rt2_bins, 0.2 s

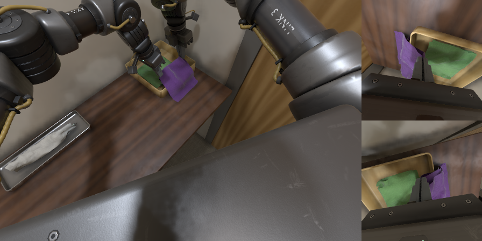R 659 -224 105, -6 -12 -99, -88 -47 11, 2. L 592 -99 104, 3 -29 -96, 88 47 -11, 2. Base. Camera 110 -21 601, 43 -16 -89, -34 -94 0

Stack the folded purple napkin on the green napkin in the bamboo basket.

0 139 134 120 133 118 128 248 139 134 121 135 118 128 248 128 128 128
